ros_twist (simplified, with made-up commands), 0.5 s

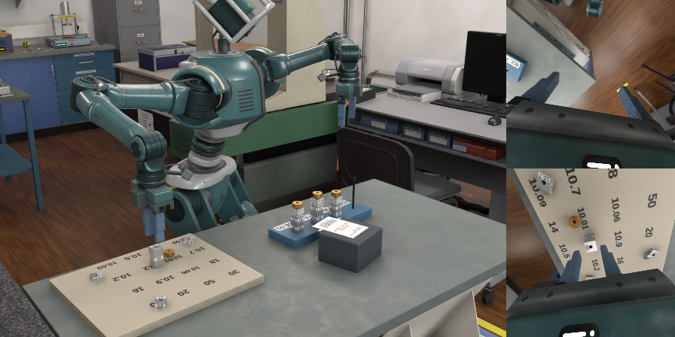R 155 -624 102, -1 0 -100, 89 -46 -1, 36. L 381 169 210, 0 0 -100, 0 100 0, 110. Base. Camera 879 -1665 678, -39 86 -32, 91 41 -1

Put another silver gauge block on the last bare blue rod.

right_twist: {linear: {x: 0.000, y: -0.001, z: -0.018}, angular: {x: 0.00, y: 0.00, z: 0.01}}
right_gripper: {position: 0.036}
left_twist: {linear: {x: 0.000, y: 0.000, z: 0.000}, angular: {x: 0.00, y: 0.00, z: 0.00}}
left_gripper: {position: 0.110}
cmd_vel: {linear: {x: 0.000, y: 0.000}, angular: {z: 0.000}}
